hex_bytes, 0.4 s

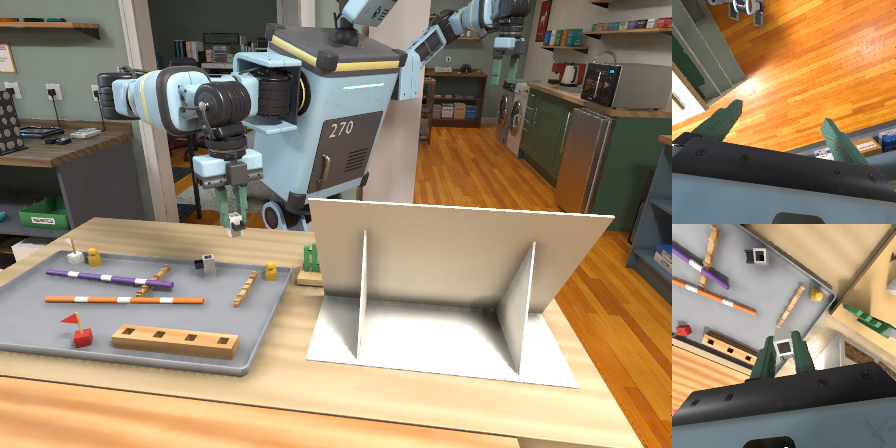R -188 307 735, 0 100 0, 81 0 59, 22. L 525 108 1402, 0 100 0, 68 0 73, 110. Base. Camera 1339, 0 40 92, 100 -1 0

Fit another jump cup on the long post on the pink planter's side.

667BFC67A8137FF30CFF5800800800800800800000800800800
